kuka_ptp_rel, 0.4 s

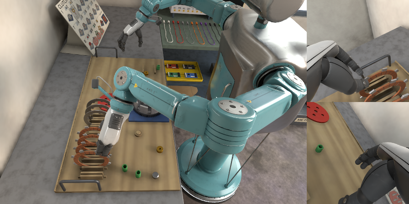R joints 98 66 -86 111 76 -58 24, 535 -270 971, 0 0 -100, 91 42 0, 79, tips 15 0 124, 24 94 125, 6 94 125. L joints 116 40 -112 92 63 -96 148, 612 336 997, 38 0 -92, 0 -100 0, 4, tips 15 -33 125, 15 -61 126, 7 -44 74. Torso joints 261. Base. Camera 508 676 1552, -8 -69 -72, -100 4 8

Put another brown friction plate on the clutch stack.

R: GRIP(78.8)
L: PTP_REL {A1 -1.23, A2 -0.64, A3 -0.15, A4 -1.36, A5 -0.60, A6 0.85, A7 0.25}
L: GRIP(4.2)
